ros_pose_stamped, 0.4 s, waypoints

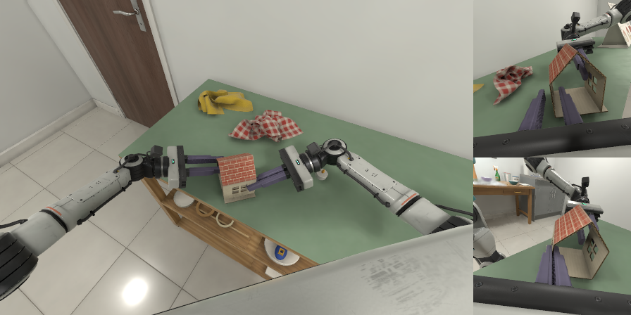R 416 -131 834, 0 94 -34, 100 0 0, 2. L 515 -61 834, 0 -97 -26, -100 0 0, 30. Base. Head -14 52. Camera 143 -18 1348, 60 -15 -79, -24 -97 0
right_pose: {position: {x: 0.4165, y: -0.1307, z: 0.8339}, orientation: {x: -0.579, y: -0.579, z: -0.406, w: 0.407}}
right_gripper: {position: 0.0024}
left_pose: {position: {x: 0.5149, y: -0.0607, z: 0.8342}, orientation: {x: 0.562, y: -0.561, z: 0.430, w: 0.429}}
left_gripper: {position: 0.0303}
base: {forward: 0.0000, left: 0.0000, turn_left: 0.000}
head: {pan: -0.245, tilt: 0.909}

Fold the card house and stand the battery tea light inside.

right_pose: {position: {x: 0.4162, y: -0.1315, z: 0.8336}, orientation: {x: -0.578, y: -0.579, z: -0.406, w: 0.407}}
right_gripper: {position: 0.0304}
left_pose: {position: {x: 0.5147, y: -0.0595, z: 0.8343}, orientation: {x: 0.561, y: -0.562, z: 0.429, w: 0.429}}
head: {pan: -0.244, tilt: 0.908}
